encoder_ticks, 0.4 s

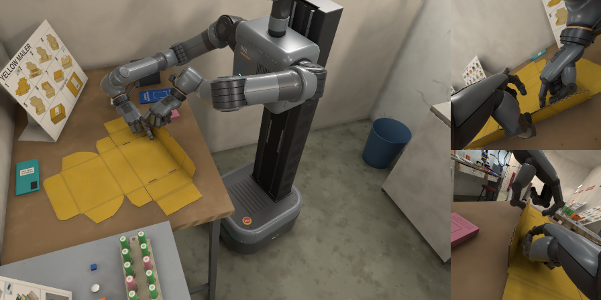R joints 21 47 -16 97 100 -85 -57, 497 -199 797, -16 22 -96, 8 97 21, 0, tips 35 77 94, 29 108 121, 6 40 64, -13 38 59. L joints 101 18 -104 114 47 -91 137, 464 -124 869, 25 3 -97, -95 -17 -25, 24, tips 18 -21 105, 27 -78 109, 6 -44 75, -13 -40 67. Torso joints 577. Base. Camera 825 777 1743, -42 -55 -72, -82 57 5
2291,2586,1862,3150,3183,1076,1402,0,35,77,94,29,108,121,6,40,64,-13,38,59,3198,2253,861,3348,2579,1011,3603,24,18,-21,105,27,-78,109,6,-44,75,-13,-40,67,577,0,0,2048

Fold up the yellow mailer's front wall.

2294,2588,1846,3153,3166,1070,1403,0,35,77,94,28,98,124,6,40,65,-13,38,59,3169,2196,804,3322,2533,986,3656,34,20,-10,108,27,-78,109,6,-44,75,-13,-40,67,575,0,0,2047
